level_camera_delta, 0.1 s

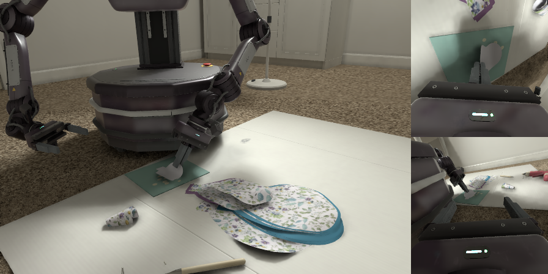R -420 338 856, 93 7 -37, -37 11 -92, 110. L -95 415 831, -47 84 -29, -71 -55 -44, 3. Camera 449, -1 37 93, 100 3 0

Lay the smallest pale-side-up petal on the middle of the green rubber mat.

R500500500500500500500 L500500500500500500516
